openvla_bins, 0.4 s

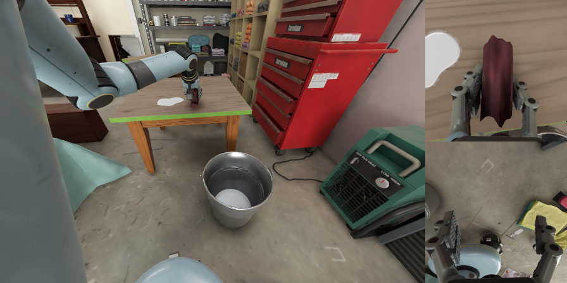R 548 149 260, -2 79 61, 70 45 -56, 104. L -93 -233 734, 2 29 96, 100 2 -3, 35. Head 46 39. Camera 785, 0 -78 -63

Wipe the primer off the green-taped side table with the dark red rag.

128 128 128 127 128 128 255 122 138 134 129 129 129 66 128 128
